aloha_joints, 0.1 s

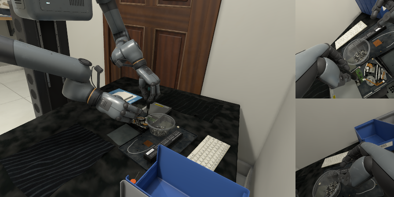R joints 36 50 -73 102 151 32 -16, 541 -29 638, 30 81 -50, 94 -34 1, 8, tips 16 29 123, 25 64 125, 6 44 75, -13 40 67. L joints 3 30 -46 109 -11 -68 58, 485 124 617, 2 5 -100, -100 -3 -3, 8, tips 16 -34 123, 24 -58 124, 6 -59 124, -14 -43 56. Torso joints 526. Base. Camera 883 -468 960, -50 74 -44, 81 59 7
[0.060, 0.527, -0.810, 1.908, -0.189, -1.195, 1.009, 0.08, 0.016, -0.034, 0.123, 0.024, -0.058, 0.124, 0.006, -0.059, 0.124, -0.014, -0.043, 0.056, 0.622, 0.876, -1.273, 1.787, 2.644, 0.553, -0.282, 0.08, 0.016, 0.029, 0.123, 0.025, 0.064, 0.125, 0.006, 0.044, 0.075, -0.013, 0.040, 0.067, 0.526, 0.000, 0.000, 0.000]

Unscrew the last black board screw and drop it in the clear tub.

[0.079, 0.279, -0.785, 1.742, -0.430, -1.507, 1.349, 0.00, 0.021, -0.070, 0.106, 0.023, -0.040, 0.116, 0.006, -0.039, 0.113, -0.013, -0.042, 0.057, 0.620, 0.871, -1.273, 1.781, 2.639, 0.550, -0.279, 0.08, 0.017, 0.029, 0.124, 0.025, 0.063, 0.125, 0.006, 0.044, 0.075, -0.013, 0.040, 0.067, 0.527, 0.000, 0.000, 0.000]
